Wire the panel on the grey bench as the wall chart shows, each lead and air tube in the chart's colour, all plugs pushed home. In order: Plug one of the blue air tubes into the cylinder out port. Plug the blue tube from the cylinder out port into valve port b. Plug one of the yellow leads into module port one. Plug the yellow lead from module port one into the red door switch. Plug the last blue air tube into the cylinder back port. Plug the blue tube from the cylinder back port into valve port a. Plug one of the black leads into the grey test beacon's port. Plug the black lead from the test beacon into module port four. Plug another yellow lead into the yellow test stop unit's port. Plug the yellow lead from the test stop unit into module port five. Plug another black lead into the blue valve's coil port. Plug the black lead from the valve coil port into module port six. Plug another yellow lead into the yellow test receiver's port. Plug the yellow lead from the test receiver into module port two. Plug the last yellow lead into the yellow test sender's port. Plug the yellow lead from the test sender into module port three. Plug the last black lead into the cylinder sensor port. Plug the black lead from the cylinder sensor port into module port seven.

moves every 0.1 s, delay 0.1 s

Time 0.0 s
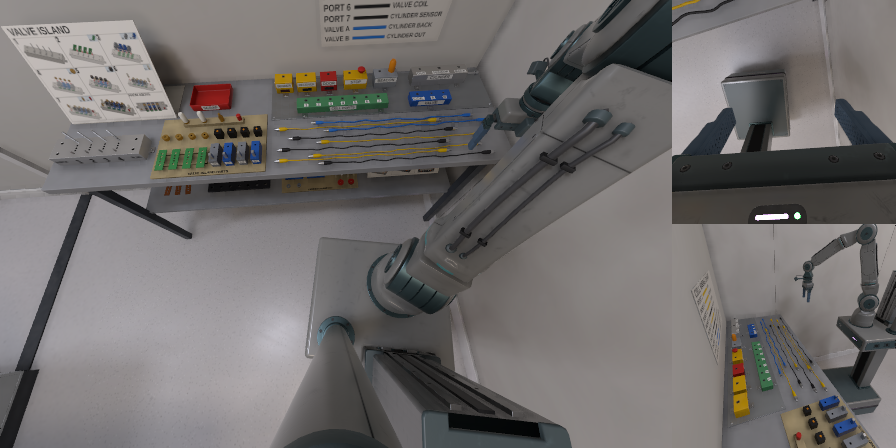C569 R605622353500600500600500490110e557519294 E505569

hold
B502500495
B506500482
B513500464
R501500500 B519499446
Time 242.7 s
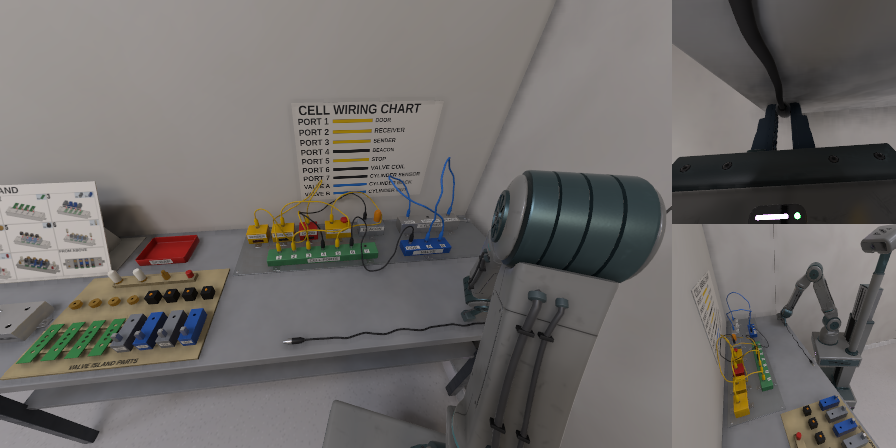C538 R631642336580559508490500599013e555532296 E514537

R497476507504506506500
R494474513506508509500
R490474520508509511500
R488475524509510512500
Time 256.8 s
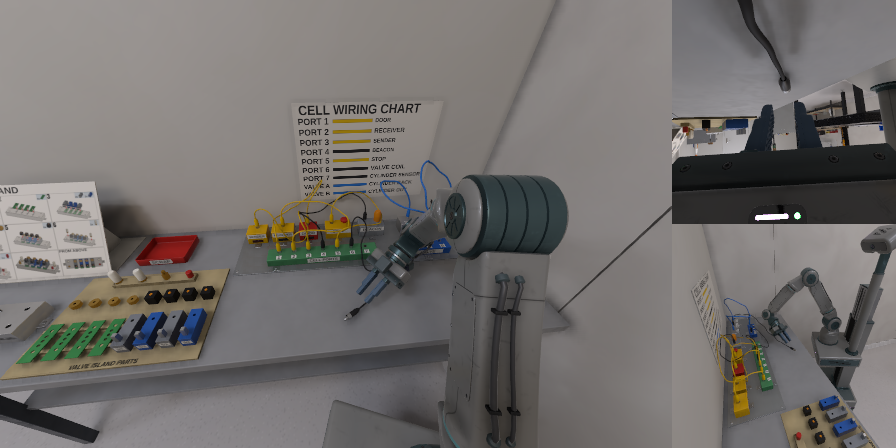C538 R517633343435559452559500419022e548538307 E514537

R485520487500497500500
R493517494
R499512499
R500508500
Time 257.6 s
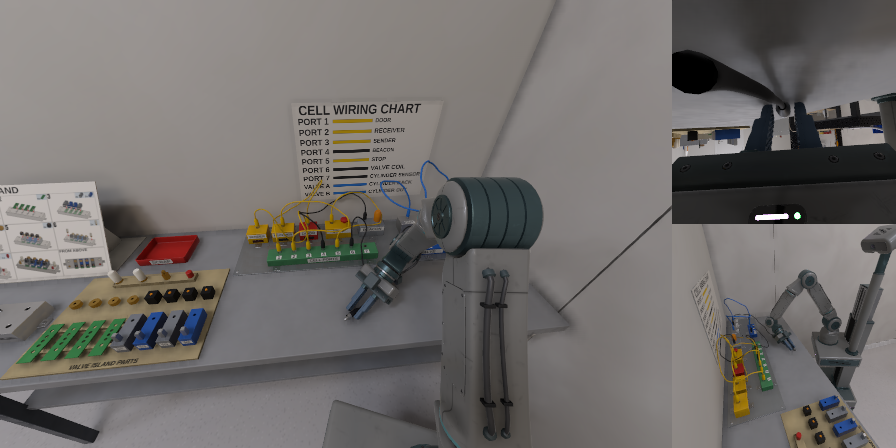C538 R511642338436559450562500421022e546540311 E514537

hold
hold
R499500500
R500496500501500499500
R500491500502499499500
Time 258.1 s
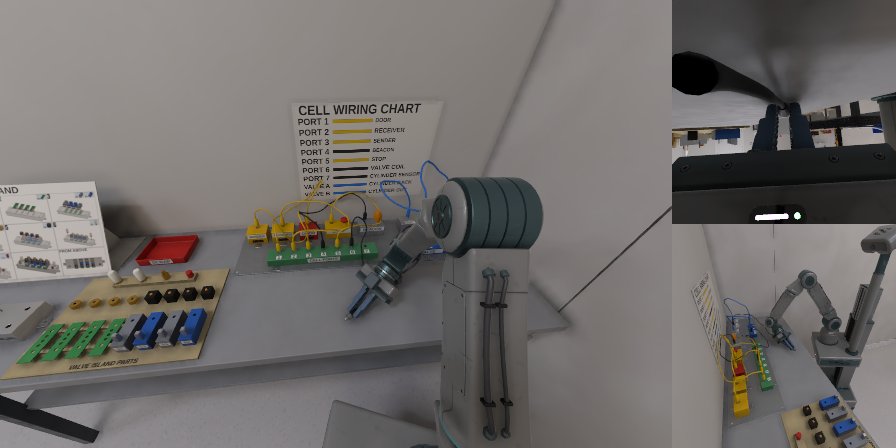C538 R511642338436558450562500421013e546540311 E514537

R501483501505498498500
R501478504507496497500
R503475508511494495500
R505475512513493494500
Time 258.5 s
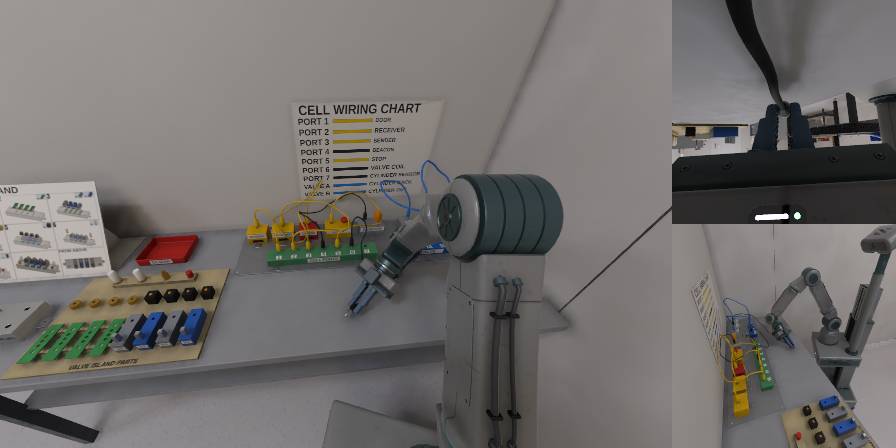C538 R512636339439563452564503423013e545536305 E514537

R507476516515492493500
R508478519515492493500
R508479520516492493500
R509480520516492493500
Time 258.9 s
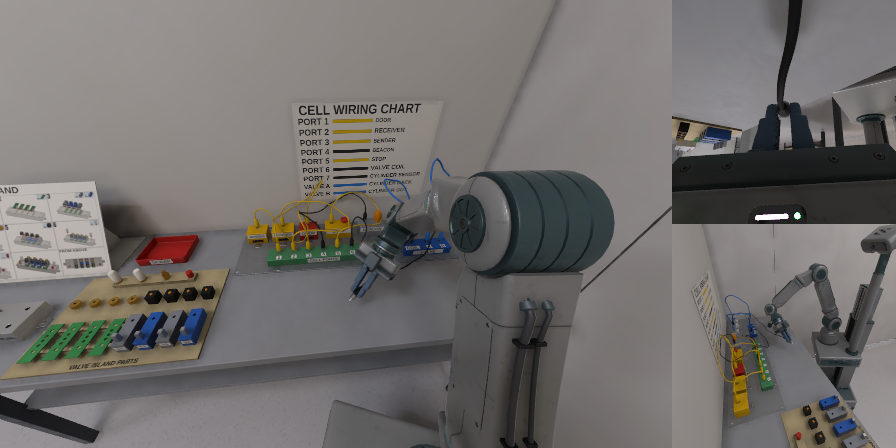C538 R514626345451577460573511432013e544531296 E514537

R509480520516491493500
R509480521516491493500
R509481522516492493500
R509482522516492493500
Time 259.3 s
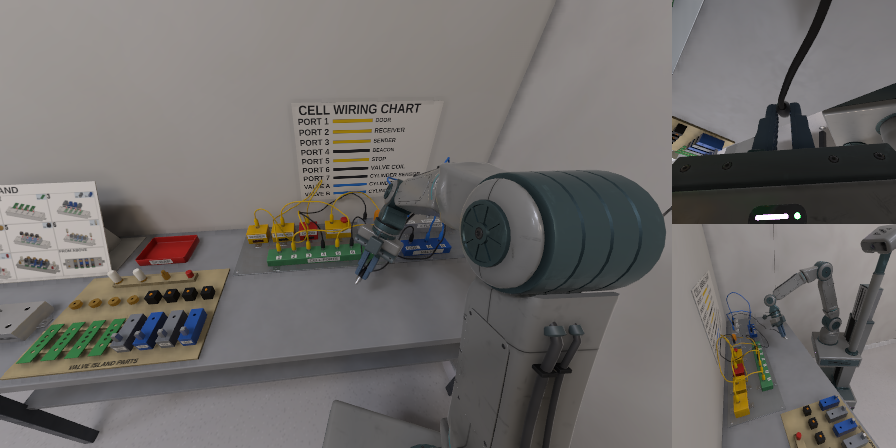C538 R518618354463589474582518445013e543528289 E514537

R509483524517491493500
R509483523517491493500
R509483523516492493500
R510483524516492493500
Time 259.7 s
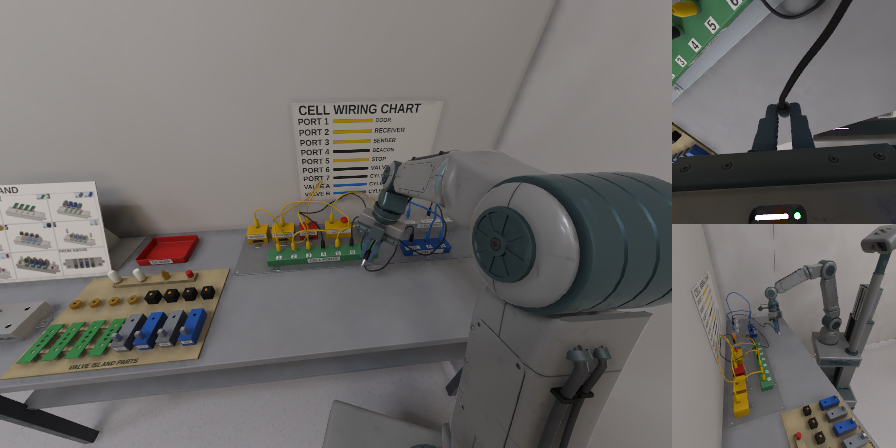C538 R522611363474596492589521460013e543527284 E514537

R510483524516492493500
R510484524516492493500
R509486523517492493500
R507491523517491493500
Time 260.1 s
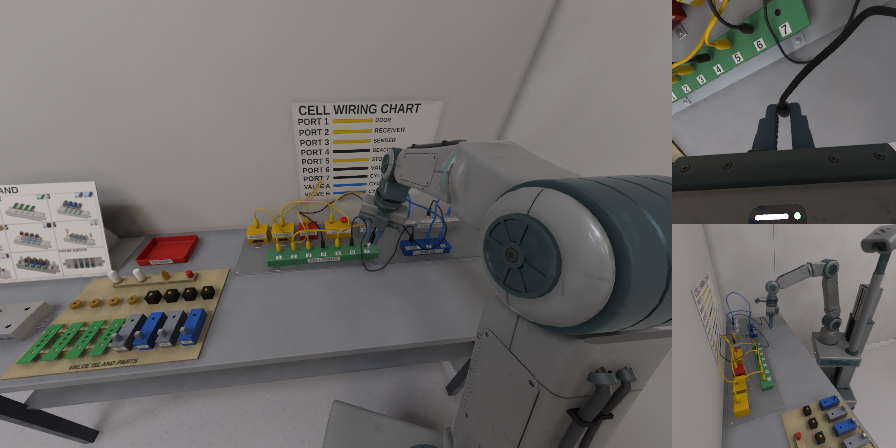C538 R526604373484598512595519475013e543526281 E514537

R505498522516491493500
R503505522516492493500
R501514521516492493500
R499519519516492493500
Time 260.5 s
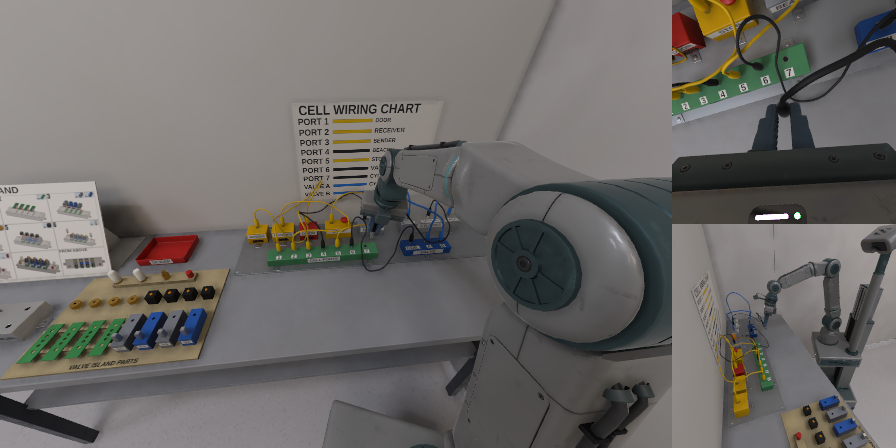C538 R528603382491594532599513491013e543525279 E514537

R498523519515492493500
R498525520515493494500
R499527522512494495500
R499529522509496497500
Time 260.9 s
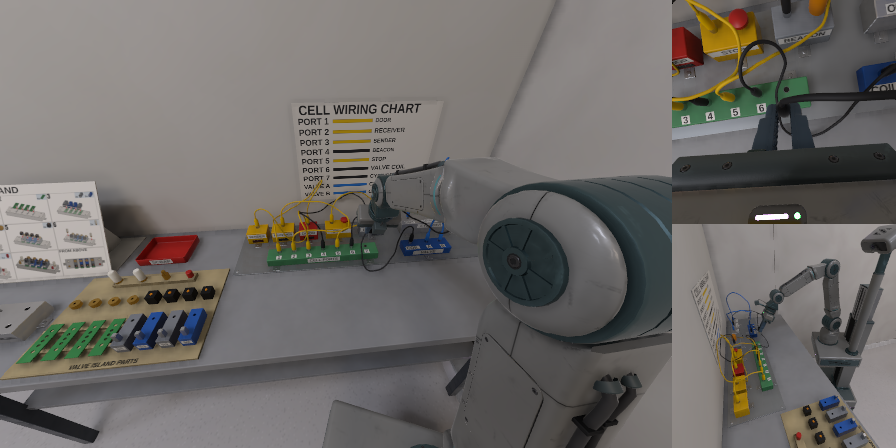C538 R527611391494586551600504504013e542526281 E514537

R499529520505498498500
R499526515503499499500
R499519509
R500512504
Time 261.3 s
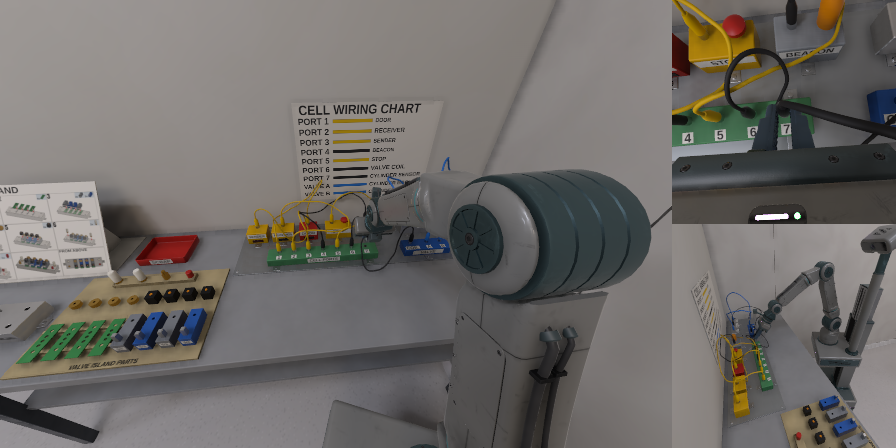C538 R527623399495581558600500509013e540529290 E514537

hold
hold
hold
hold
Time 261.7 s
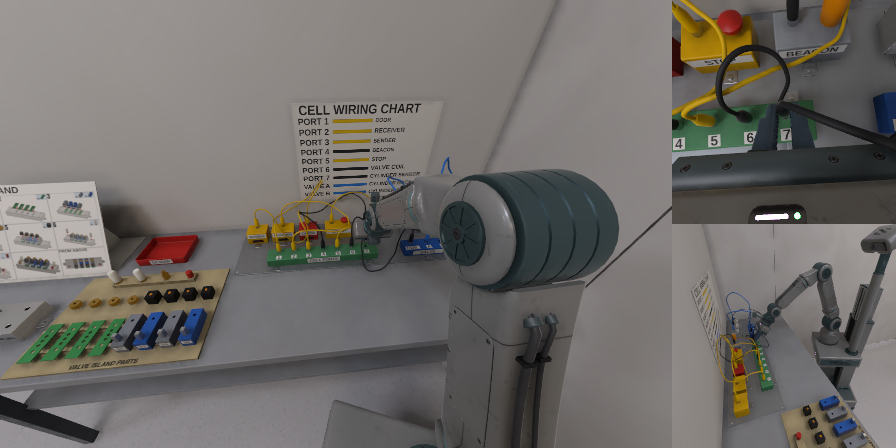C538 R527626400495581558600500509013e539530292 E514537

hold
hold
R500501500
R500503500
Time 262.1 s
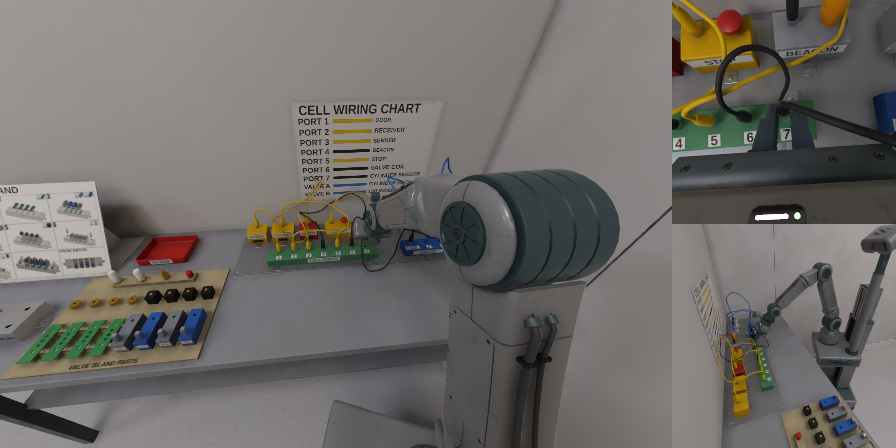C538 R527626400495581558600500509013e539530292 E514537

R500505500
R500506500
R500506499
R500506499
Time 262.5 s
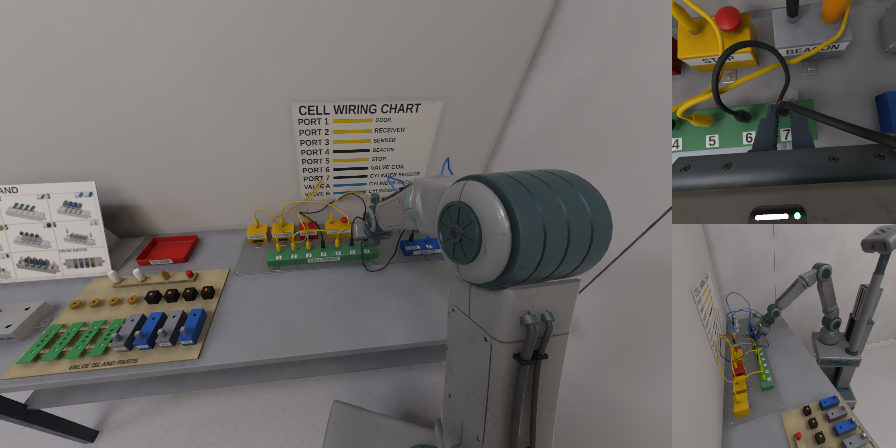C538 R527628400495581558600500509013e539530293 E514537

R501505500
R501506501
R500507501
R500508501
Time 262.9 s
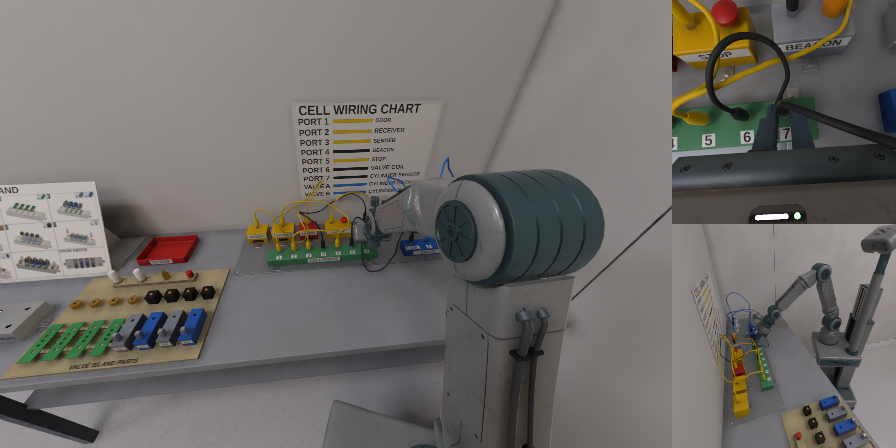C538 R527630400495581558600500509013e539531294 E514537

R500509501
R500510501
R500511501
R500513501
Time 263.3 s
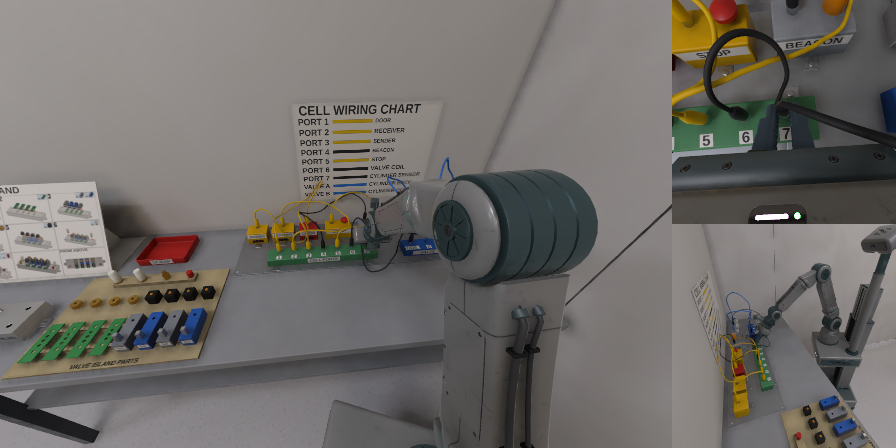C537 R527631400495580559600500509013e539531295 E514537

R500514501
R500514501
R500516501
R500501501499500500500
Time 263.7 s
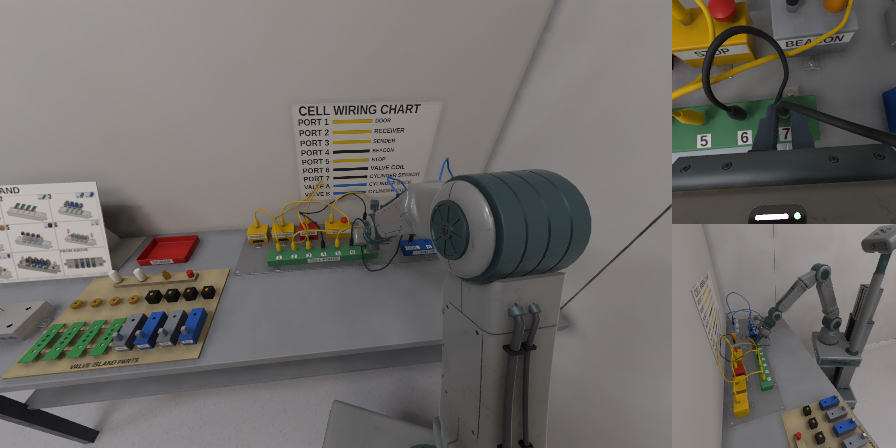C537 R527632400495580560600500509013e538531296 E514537

R500501501498500500500
hold
hold
hold
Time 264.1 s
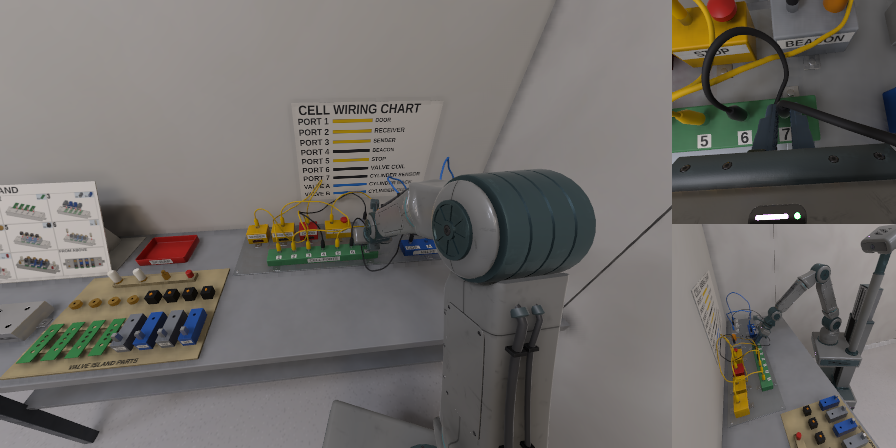C538 R527632400495580559600500509013e539531295 E514537

hold
R500500501499500500500
R500499501
hold
hold
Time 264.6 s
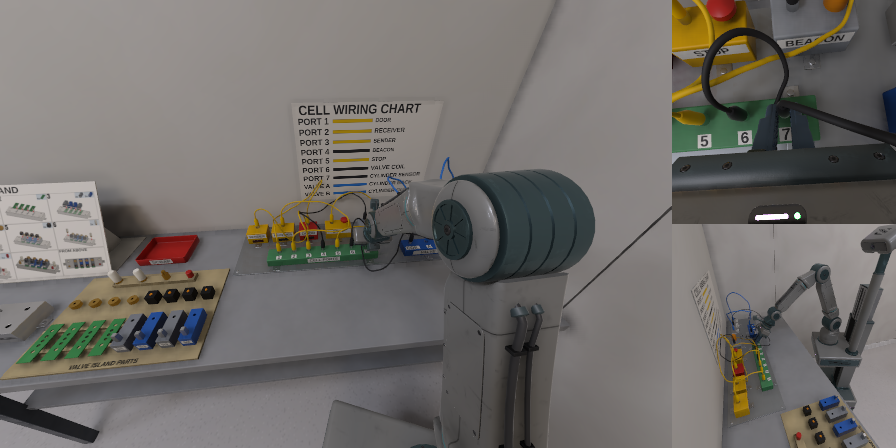C538 R527632399495581558600500509013e539531295 E514537

R500499500500500500510
hold
R500499500
hold
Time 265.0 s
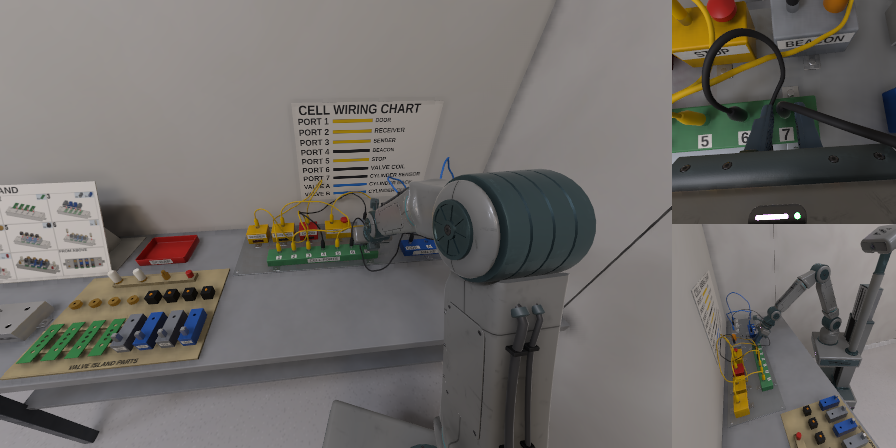C538 R527632400495581558600500509023e539531295 E514537

R501497498
R501493495
R501485488
R501475481498500500500
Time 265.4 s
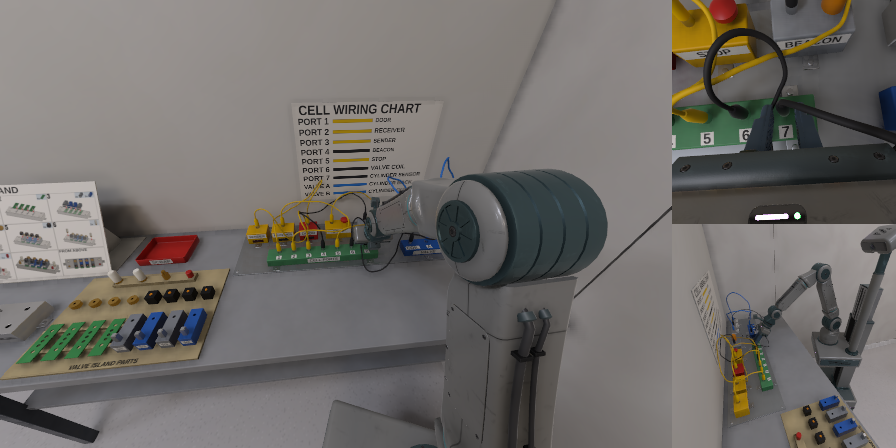C538 R527629398495581558600500509023e539531294 E514537

R503465474496500500500
R503458470494500499500
R503455468492500499500
R502453468491500499500
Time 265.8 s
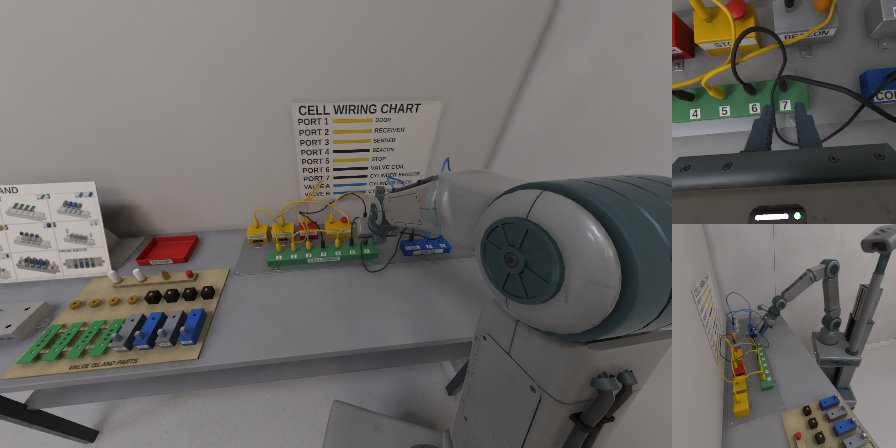C538 R528615387495584553600500509023e542526281 E514537

R503452470490500499500
R504451473489500499500
R509456477489500499500
R516465480490500499500
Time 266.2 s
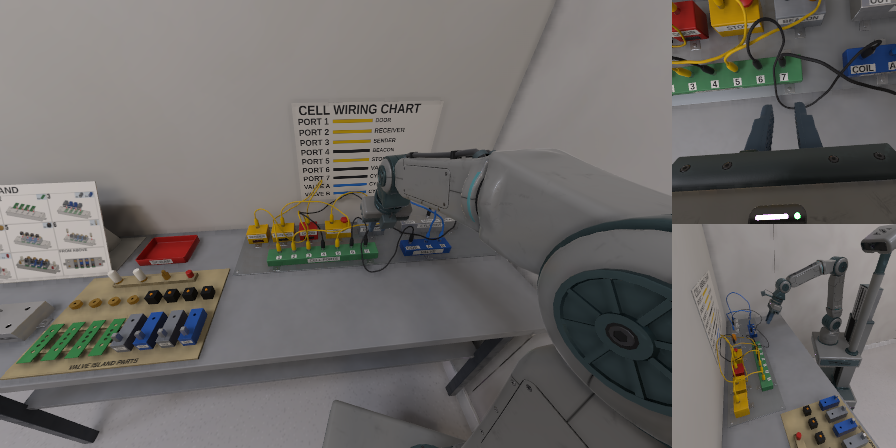C538 R529595376496591541600500509023e544523267 E514537

R527479482490500499500
R539492484490500499500
R548503485489500499500
R552509485490500499500
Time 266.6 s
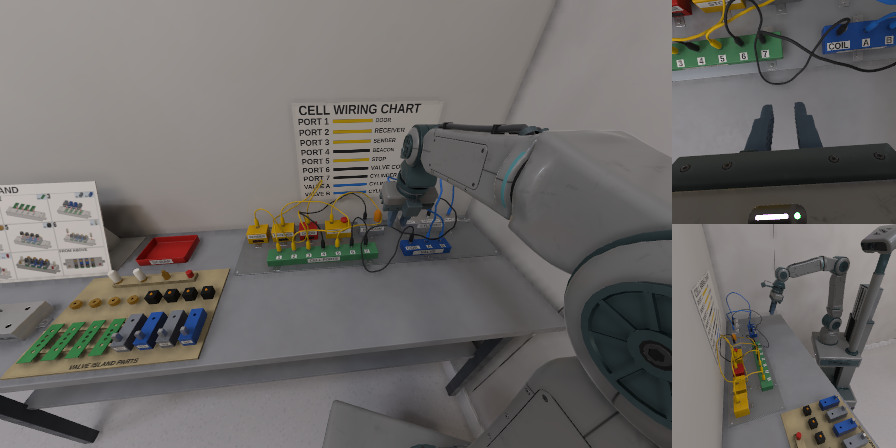C538 R542588368498596529600500509023e545523264 E514537

R554511485490500499500
R555511485490500499500
R555511486490500499500
R554512485490500499500
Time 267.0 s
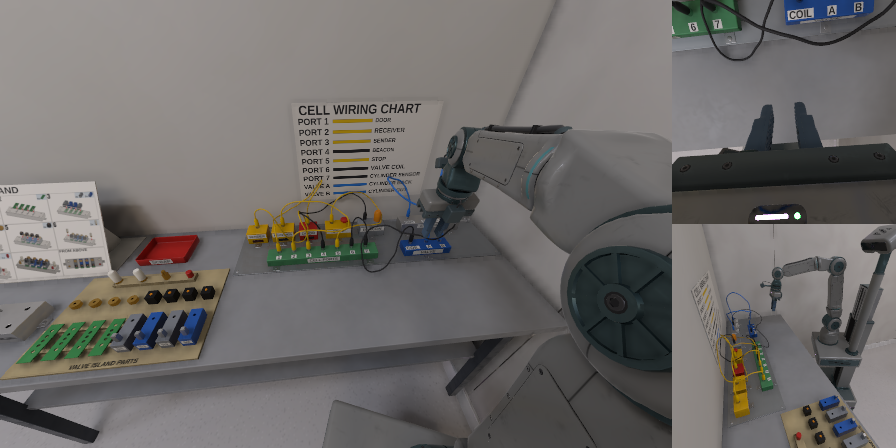C538 R564592362498599515600500509023e547523267 E514537

R551511485491500499500
R546509487492500498500
R536507490494500499500
R525505493496500499500
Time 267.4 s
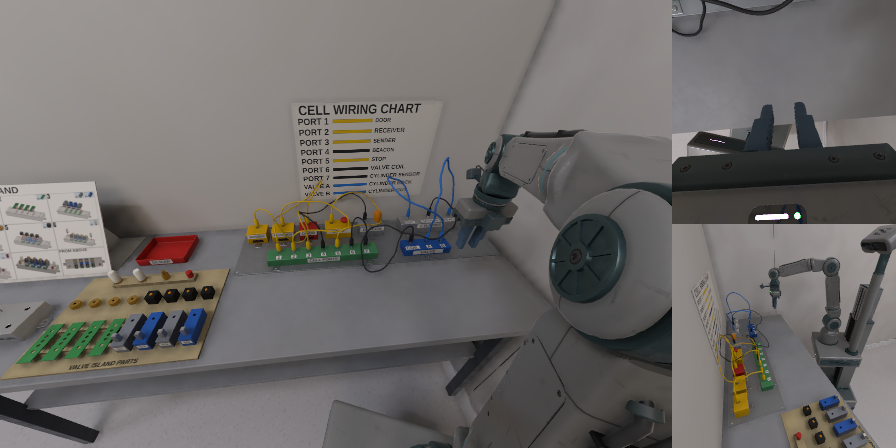C538 R584596356500600503600500509023e550524274 E514537

R514503497
hold
hold
hold
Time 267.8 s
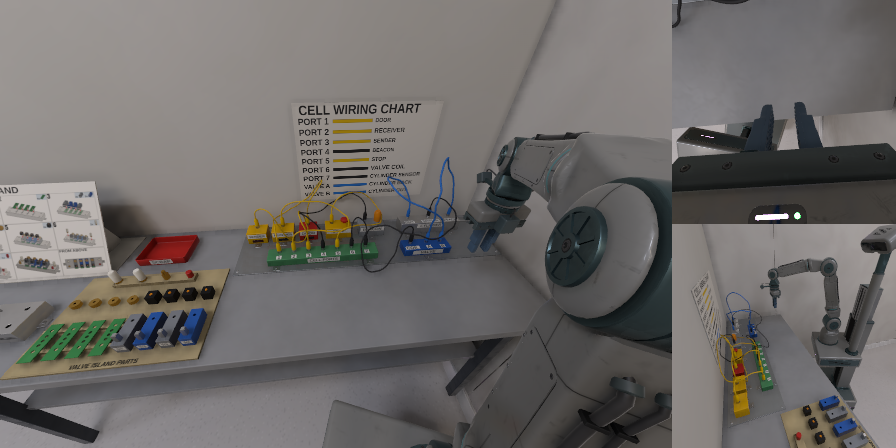C538 R589597355500600500600500509023e552525276 E514537

hold
hold
hold
hold
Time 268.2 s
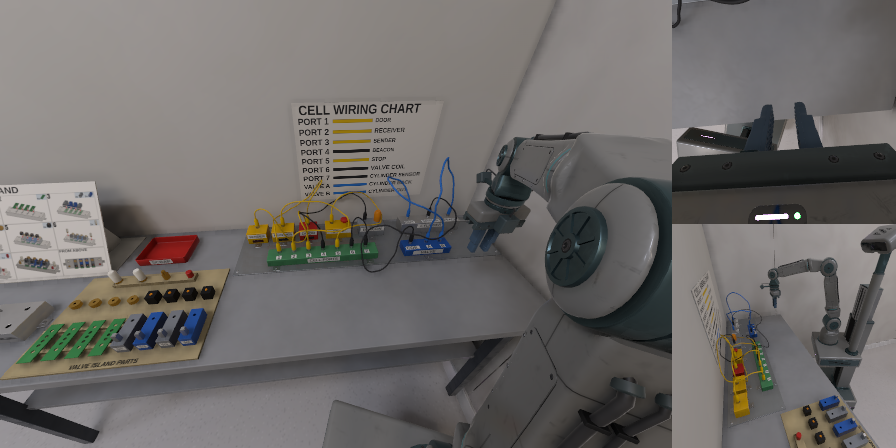C538 R589597355500600500600500509023e552525276 E514537

hold
hold
hold
hold
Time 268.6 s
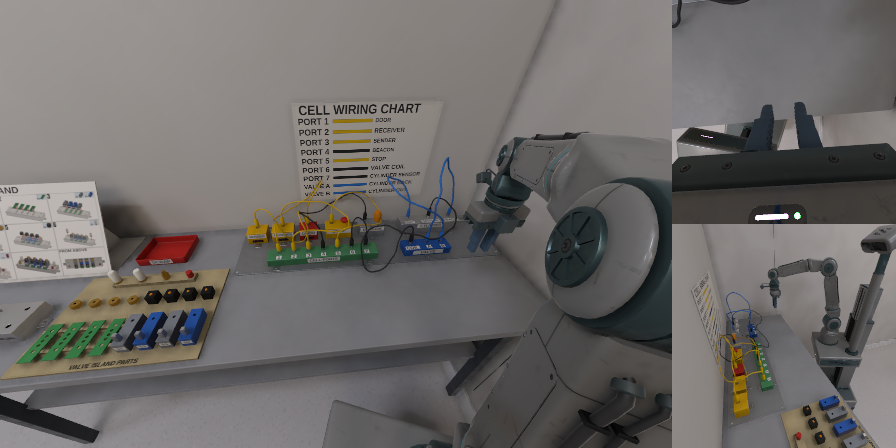C538 R589597355500600500600500509023e552525276 E514537

done
